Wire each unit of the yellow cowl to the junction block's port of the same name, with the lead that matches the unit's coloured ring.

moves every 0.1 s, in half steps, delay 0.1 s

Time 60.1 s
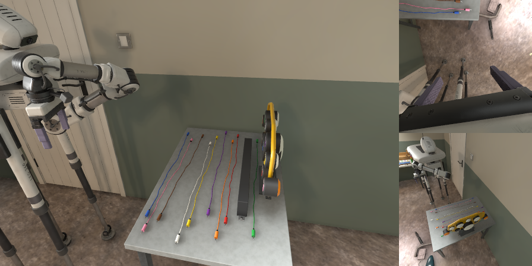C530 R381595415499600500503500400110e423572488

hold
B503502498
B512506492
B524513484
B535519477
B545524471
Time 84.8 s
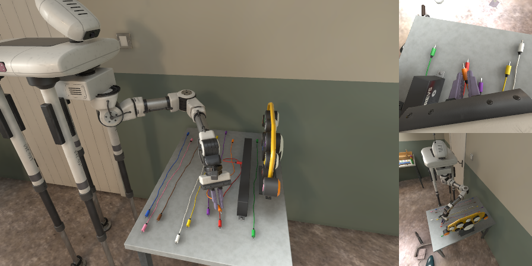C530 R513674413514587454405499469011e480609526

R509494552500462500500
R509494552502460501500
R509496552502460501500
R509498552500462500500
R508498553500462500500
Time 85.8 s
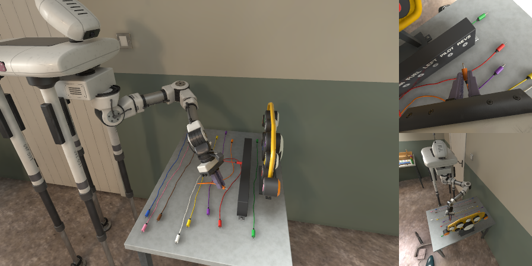C530 R517673439541587473445500416011e473604540

R509504552502462501500
R516510549500464500500e493502510
R528516543501466498500
R537522525501476498500
R538524506500488500500
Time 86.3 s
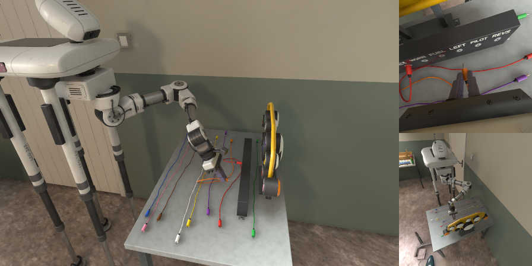C530 R523676451548587489476501403011e471606543

R527518500
R513508500
hold
hold
hold
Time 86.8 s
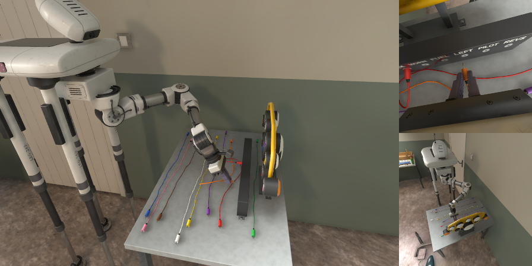C530 R527678451548587490478501402011e472608542

hold
hold
R508498493
R514498485
R516500485
R514500491
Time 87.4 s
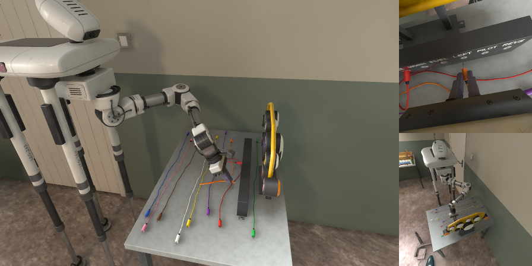C530 R529678449548587490478501402011e474609539

R515500494
R516500495e506496492
R521500495e506492489
R522500494
R521500495
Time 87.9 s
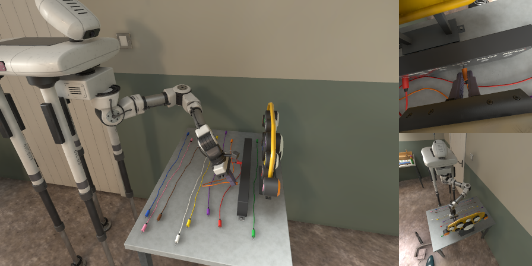C530 R533678448547588490478501402011e475608537

R519500494
R515500496
hold
hold
hold
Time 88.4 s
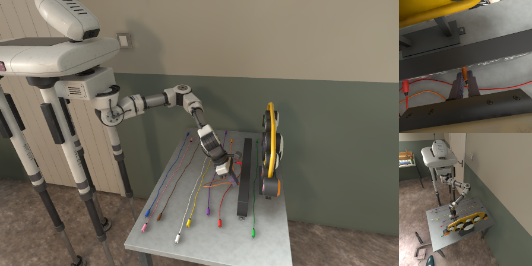C530 R534678447547588491478501402011e475608536

R507500498498502496510
R501500498498502496511
R500500497
R498500499
hold
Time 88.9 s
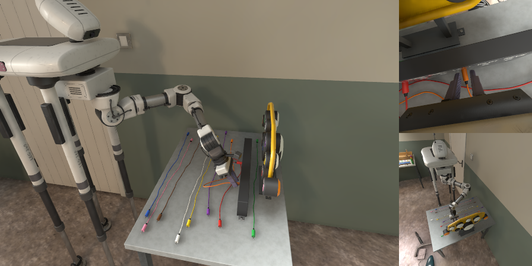C530 R534678447548587490478501403022e475608537

R497496500
R484480498500502500500
R469464495500508500500
R459472482500522500500
R455494467500532500500e495488506
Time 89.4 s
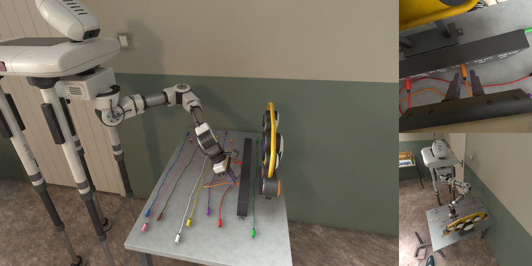C530 R531675447548587488475500403022e474607538

R458514456500538500500
R461520456500540500500
R465518459500540500500
R467514463500538500500
R471510469500538500500e501498498
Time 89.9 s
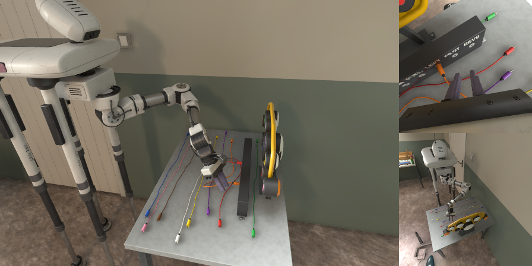C530 R520676437541587473445501416022e474607539

R473508473500538500500
R478504476500540500500
R479504477500540500500
R480500480500538500500
R480498480500538500500
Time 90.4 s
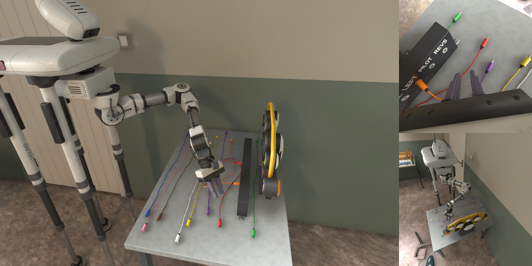C530 R513678430529587461419500441022e474607538

R480498480500538500500
R480500480500538500500
R480500480499540502500
R479500482500540500500
R479500482500540500500
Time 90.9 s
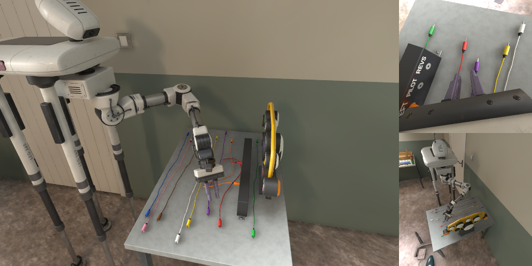C530 R508678425513587453404499472022e475608537

R479500482500538500500e508512486
R482500484500534500500e508510486
R486498489500528500500e506512489
R490498493500516500500e503510492
R495500496500506500500e501500498
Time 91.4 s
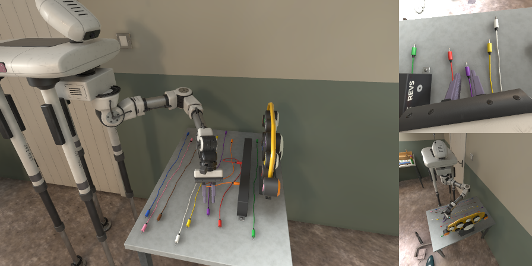C530 R503678420497587451400499504022e476611534

R500502500500502500500
hold
hold
R500500500
hold
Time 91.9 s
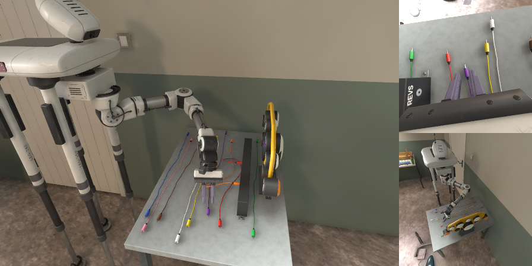C530 R502678420495587451400499508022e477611534

hold
R499516494
R500532490
R498540489
R498538493500500500495
R498534496
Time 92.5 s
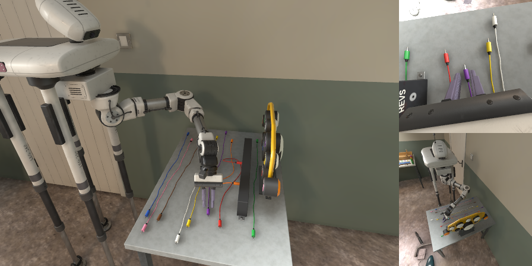C530 R502684418495587451400499508022e477616532

R501528498e501512496
R500518500e500504500
Re500500500
hold
R499506502500500500483
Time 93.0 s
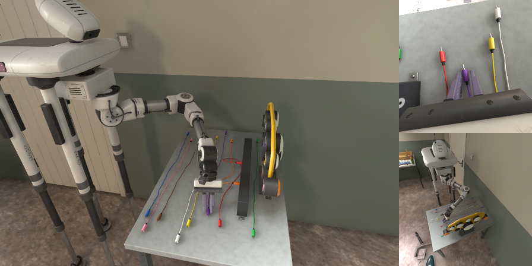C530 R502688418496587451400499508017e477617531

hold
R502506501
hold
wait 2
R504480505500496500500
R504454508500492500500
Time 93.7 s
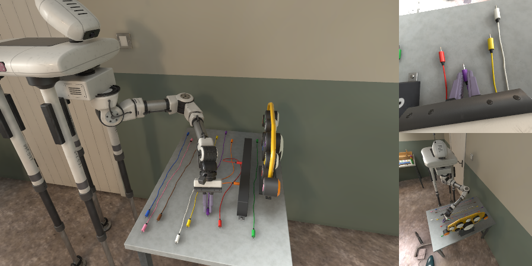C530 R502688418495587451400499508011e477617532

R507446508500482500500e497458510
R508460509502470501500e496456512
R513482510500462500500e497466508
R512494507500462500500e497476508
R512500507500462500500e499484502
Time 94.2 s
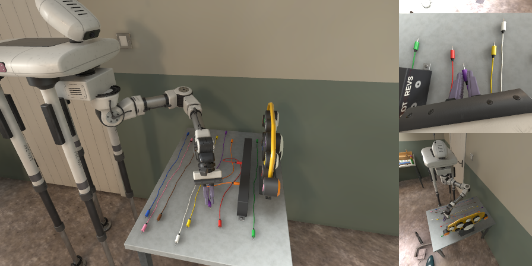C530 R504679420508587451401500484011e476608535

R512502507500462500500e500486500
R512502507500462500500e501488498
R512498507500462500500
R511500506500462500500
R512498507500462500500
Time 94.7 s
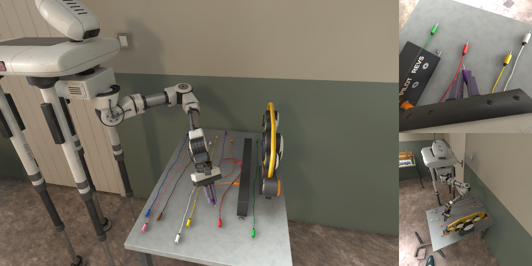C530 R508679422524587457413500451011e477606534

R511496508500462500500e504502491
R510494510500462500500e506498489
R512492511500462500500e506496489
R511490508500462500500
R510492510500462500500
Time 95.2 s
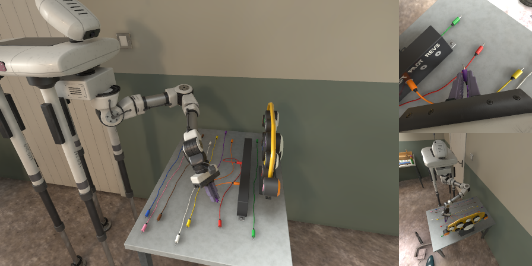C530 R511678424537587467432500427011e478606532

R510490510500462500500
R510490510500462500500
R511490508502462501500e511496471
R521496505502464501500e513498470
R530504503500466500500e513506470
